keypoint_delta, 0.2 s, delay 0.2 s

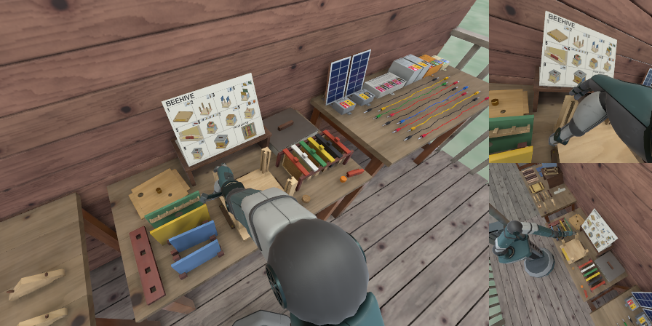R -108 670 416, -44 87 20, 8 -19 98, 90, tips 15 -6 124, 21 99 126, 4 99 125. Base. Head 70 53. Camera 873, 0 80 61, 100 0 0

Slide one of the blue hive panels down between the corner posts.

R523508455442461513481487500t500500500i500500500m500500500 B500500500
